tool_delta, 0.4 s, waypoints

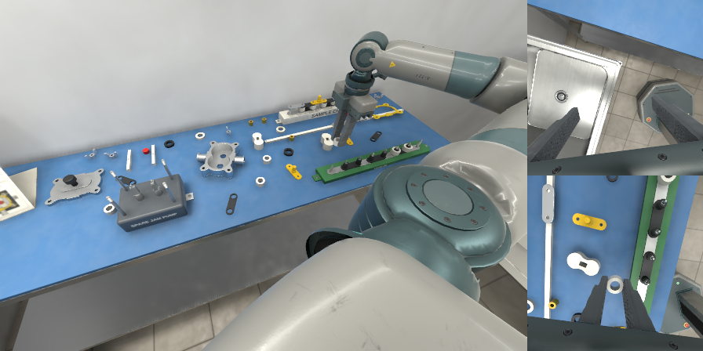R 245 446 536, 0 100 0, 33 0 -95, 26. L -617 224 -124, 0 100 0, 72 0 70, 128. Base. Head -44 49. Camera 531, 0 76 65, 100 0 0

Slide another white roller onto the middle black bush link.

R625554494500500500475 L500500500500500500500 B500500500 E501500
